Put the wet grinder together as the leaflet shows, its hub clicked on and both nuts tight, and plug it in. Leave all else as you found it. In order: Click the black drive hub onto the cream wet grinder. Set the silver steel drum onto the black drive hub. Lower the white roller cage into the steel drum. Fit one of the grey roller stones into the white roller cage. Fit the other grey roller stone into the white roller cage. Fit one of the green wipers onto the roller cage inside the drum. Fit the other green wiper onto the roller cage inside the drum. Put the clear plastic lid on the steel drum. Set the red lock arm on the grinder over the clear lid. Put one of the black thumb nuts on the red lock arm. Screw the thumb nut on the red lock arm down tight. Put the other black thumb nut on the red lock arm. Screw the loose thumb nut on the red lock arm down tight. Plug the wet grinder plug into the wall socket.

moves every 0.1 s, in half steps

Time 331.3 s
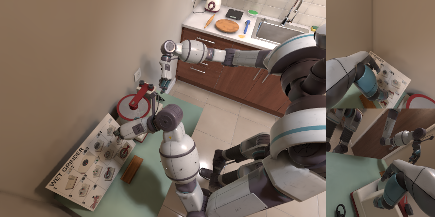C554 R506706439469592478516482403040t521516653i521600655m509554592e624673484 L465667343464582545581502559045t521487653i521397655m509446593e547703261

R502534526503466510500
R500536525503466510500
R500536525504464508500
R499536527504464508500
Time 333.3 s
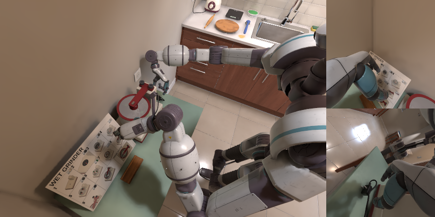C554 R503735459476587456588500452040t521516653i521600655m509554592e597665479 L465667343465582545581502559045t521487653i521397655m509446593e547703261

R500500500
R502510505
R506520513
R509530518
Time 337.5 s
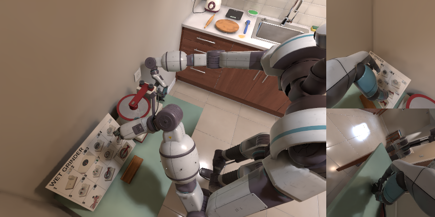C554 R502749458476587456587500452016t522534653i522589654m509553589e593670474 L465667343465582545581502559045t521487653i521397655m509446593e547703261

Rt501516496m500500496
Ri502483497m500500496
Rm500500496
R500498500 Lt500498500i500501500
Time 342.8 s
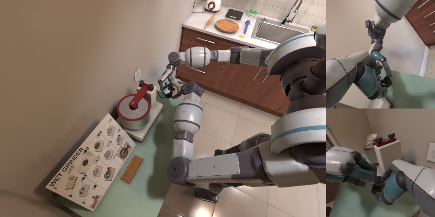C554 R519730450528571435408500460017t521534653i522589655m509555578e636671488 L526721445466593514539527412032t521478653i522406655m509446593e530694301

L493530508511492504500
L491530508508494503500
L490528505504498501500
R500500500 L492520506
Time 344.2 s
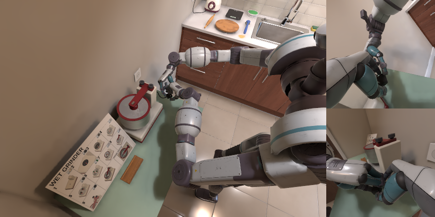C554 R519730450528571435408500460017t521534653i522589655m509555578e637671488 L522730447463591519542534416026t522474653i522410655m509446593e535698301

Lt500497500i501505500
Lt500497500
Lt500497500i500504500
Lt500502500i500504500
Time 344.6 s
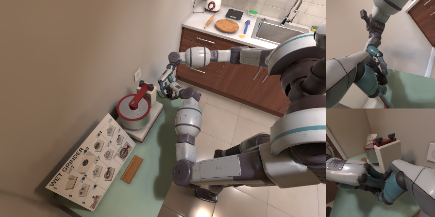C554 R519730450528571435408500460017t521534653i522589655m509555578e636671488 L522730447463591519542534416021t522472653i523415655m509446593e535698301

Lt500502500i500504500
Li501505500
hold
Lt500499500i500501500
Lt500492499i500506498m500500499
Lt501485497i501512496m500501496
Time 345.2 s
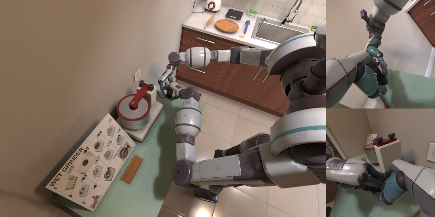C554 R520730450528571435408500460017t521534653i522589655m509555578e637671488 L522730447463591519542534416020t521473653i523419655m509446592e535698301

Lt501482496i502516495
Lm500500496
Li502516496m500500496
Lm500500496
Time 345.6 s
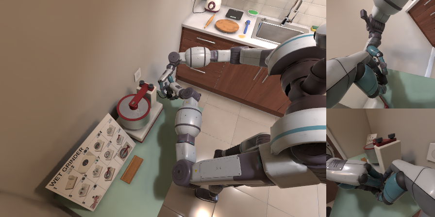C554 R519730450528571435408500460017t521534653i522589655m509555578e637671488 L522730447463591519542534416017t521471653i523420654m509446588e535698301

Lm500500496
Lm500500496
hold
Rt502509498i501491498 Lm500500496
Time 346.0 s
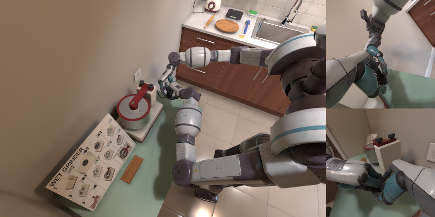C554 R519730450528571435408500460017t521534653i522589655m509555578e637671488 L522730447463591519542534416017t521471653i523420655m509446583e535698301

Rt500501500i500499500
Rt500499500i500501500
Lm500498498
Rt500499500i500501500
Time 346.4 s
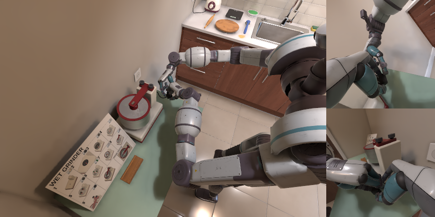C554 R519730450528571435408500460020t521532653i522591655m509555578e637671488 L522730447463591519542534416017t521471653i523420655m509445579e535698301

hold
Rt500495500i499505500m500500501
Rt500487500i499509500m500499507
Rt501489500i500507500m500498509
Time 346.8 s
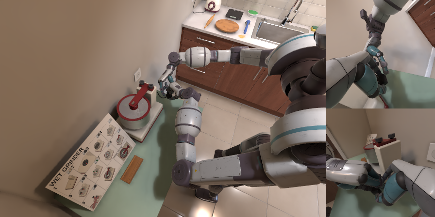C554 R519730450528571435408500460027t521527653i521595655m509555580e637671488 L522730447463591519542534416018t521471653i523420655m509444578e535698301

Rt501493500i500502500m500498509
Ri500498500m500500507
Ri500497500m499501505
R500500500498500499500 L500500500502500501500
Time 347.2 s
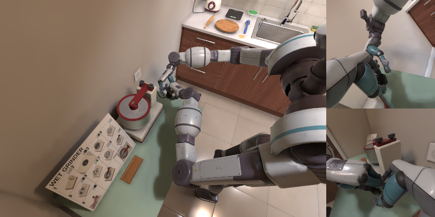C554 R519730450528571435408500460034t521520653i521597655m509554591e637671488 L522730447463591519542534416018t521471653i523420655m509444578e535698301

R500502500493500496500m500500502 L501500498504502501500
R500502500487500494500m500500501 L501502498508502503500
R499504502482500492500 L499502496511502504500e505506479
R497506503476500490500 L501504496515504505500
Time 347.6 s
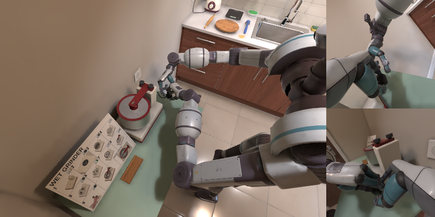C554 R520730450530566431408500460034t522520653i521596655m508554592e634673486 L522730447462590523540538417018t521471653i523420655m509444578e536699298

R497506503472500488500 L499502496519504506500
R497506501468500487500 L499504496523506506500
R497506501467500486500 L499504496523506506500
R497508501467500485500 L501506496523506508500
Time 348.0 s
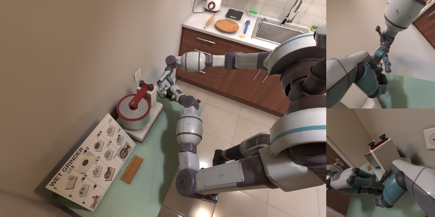C554 R519731450535544417408500460034t522520653i521596655m508554592e627678481 L522731447460583538535552423018t521471653i523420655m509444578e541703291

R497508501469500485500 L501506496523504508500
R497508501468500487500 L499506496523504508500
R498508499467498486500 L499506496523506508500e539524473
R498510499467498485500 L499506496523506508500
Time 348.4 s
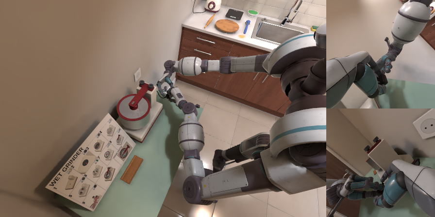C554 R519731450539519410408500461034t522520653i521596655m508554592e619683475 L522731447457574552530566431018t521471653i523420655m509444578e549708285

R499510497467498485500 L499506496523504508500
R499506497474500489500 L501506498517504506500
hold
R500500500
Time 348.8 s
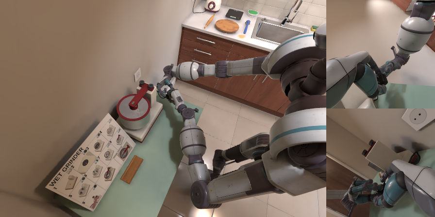C554 R519732450539500408408500461034t522520653i521596655m508554592e613687469 L522732447456566561525574438018t521471653i523420655m509444578e557713282

hold
hold
hold
R499502502501500498500t500502500i500498500
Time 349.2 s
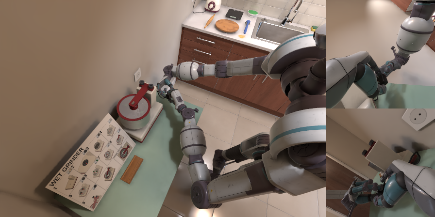C554 R518732450539501408408500461034t522520653i521596655m508554592e612687469 L522732447456566561525574438018t521471653i523420655m509444578e558713282

R500506506501502496500t500505500i501494500
R497508508501504496500
R498508506503504497500t500504500i501494500
Rt500504500i500494500
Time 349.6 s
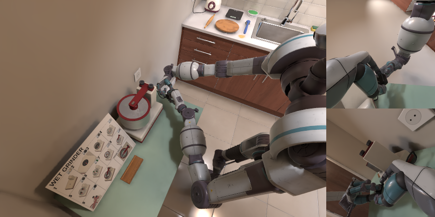C554 R518733451537501407407503463026t522525653i523590655m508554592e612686469 L522732447456566561525574438018t521471653i523420655m509444578e558713282

Ri500494500
Rt500504500i500494500
Rt499504500i500494500
Rt500504500i500499500
Rt500506499i501491498
Rt501519495i503479494m500500497
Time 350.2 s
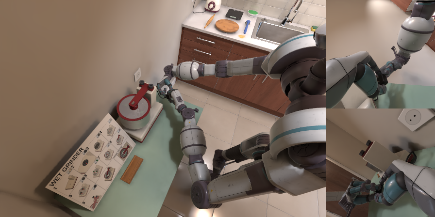C554 R518733451537501407407503463020t522529653i523585655m508554592e613686470 L522732447456566561525574438018t521471653i523420655m509444578e558713282

Rt503531490i506467488m500499496
Rt502526493i504472491
Rt501518496i502479494m500500496
R499500502t501513497i500483496m500500496
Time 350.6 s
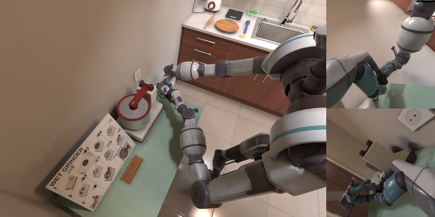C554 R518733451537501407407503463018t521530653i523584655m508554587e613686470 L522732447456566561525574438018t521471653i523420655m509444578e558713282

Rt502517496i503480495m500500496
Rt502516496i503482495m500500496
Rt502520495i503478494m500500496
Rt502519495i503479494m500500496
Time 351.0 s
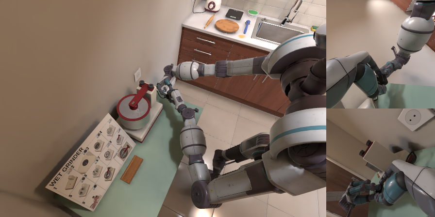C554 R518733451537501407407503463018t522530653i523584655m508554582e612686470 L522732447456566561525574438018t521471653i523420655m509444578e558713282

Rm500500497
Rt502523494i504475493m500501498
Rt503526493i505472491m500502498
Rt503530491i505469489
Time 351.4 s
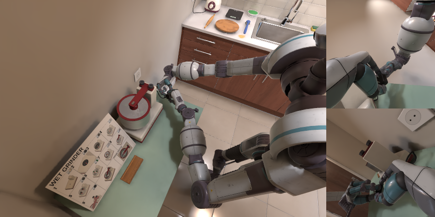C554 R518733451537501407407503463019t522530653i524584655m508555579e612686470 L522732447456566561525574438018t521471653i523420655m509444578e558713282

Rt503533489i505466487
Rt503531490i504467488 Lt502488498i502512497
Rt504533489i506466487 Lt500496499i500504499
Lt499500500i500499500
Lt499501500
Li500499500
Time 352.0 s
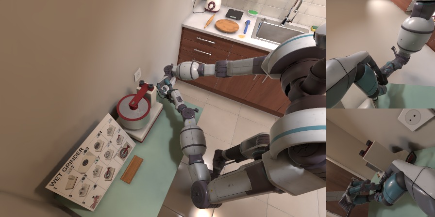C554 R518733451537501407407503463018t522531653i523584655m508556579e612686470 L522732447456566561525574438021t522473653i523418655m509444578e558713282

Rt503526493i505472491m500500499 Lt500501500
Rt502519495i503478494m500501498 Lt500503500i500497500
Rt502513497i503484496 Lt500507500i499491500m500501504
Ri502484496 Lt499509500i498488500m500502508
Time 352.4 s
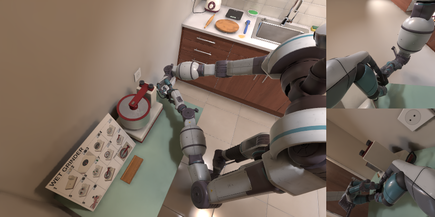C554 R518733451537501407407503463020t522530653i523584655m508556577e612686470 L522732447456566561525574438025t522476653i523415655m509444579e558713282

Rt502514497m500500501 Lt500506500m500502509
Lt500502500m500501509
Lt500498500m500500507
Lt500497500
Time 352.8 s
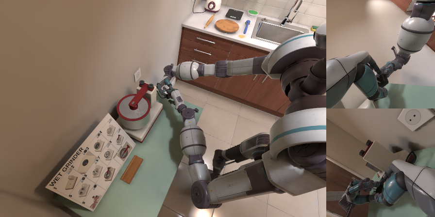C554 R518733451538501407407503463020t522529653i523584655m508556578e612686470 L522732447456566561525574438034t521481653i521406655m509446590e558713282

hold
hold
L512484485
L522466467
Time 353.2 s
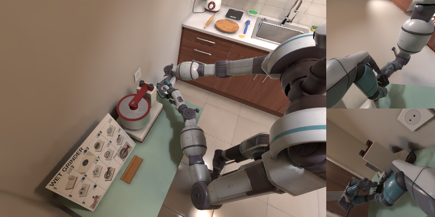C554 R518733452537501407407503463020t522529653i523584655m508556578e612686470 L524730445456566561525574438032t521478653i521406655m509446592e558713281

L524452449503494497500
R501496498500502500500 L517446438506488494500e516500448
R499484502498506495500e521494513 L498446432512480489500e528504448
R498470506494510487500 L475450430515474486500
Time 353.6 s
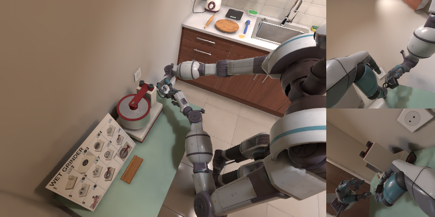C554 R518731452535499406406505465020t522529653i523584655m508556578e614686471 L525718431454565561536576446032t521478653i521406655m509446592e560713270

R495456509490516480500t502517496i503482495 L464458431517470482500
R493450508489520477500t502520495i503479494 L462462432517470482500
R492444510488522475500t503524494i504476492 L463462436516470484500e543512479
R492442512488522475500t503527493i504472491e569502513 L462462438516470484500e539510486
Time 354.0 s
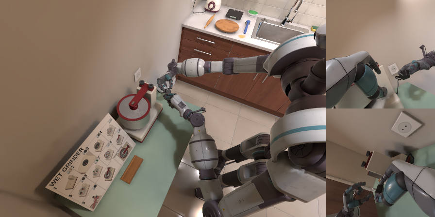C554 R515720454521487403405519477020t522530653i523584655m508556578e626685475 L517710417450564558555575464032t521478653i521406655m509446592e570715263

R492446512486524474500t503530491i505469489e569504509 L461466440516468484500e541512493
R490448511486524474500t504534490i506467488e565502507 L461468442514468484500
R489448513486524472500e561500506 L462468445514468484500
R489450513486524472500 L462468445516468484500
